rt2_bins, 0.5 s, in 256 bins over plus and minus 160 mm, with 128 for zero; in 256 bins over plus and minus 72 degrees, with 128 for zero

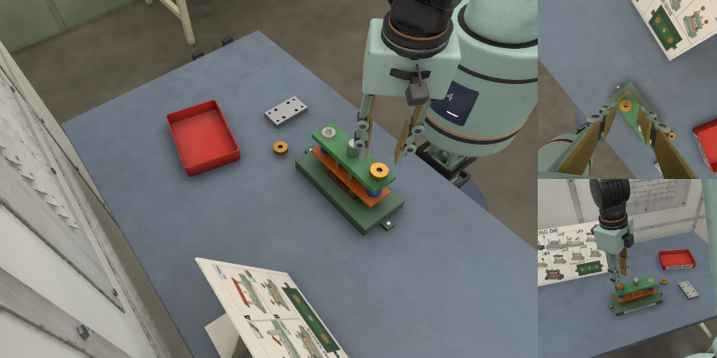R 501 90 206, 0 -1 -100, 70 -71 1, 52. Base. Camera 929 376 790, -31 -50 -81, -81 59 -6

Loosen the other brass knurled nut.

0 127 131 95 128 128 124 220 128 128 128
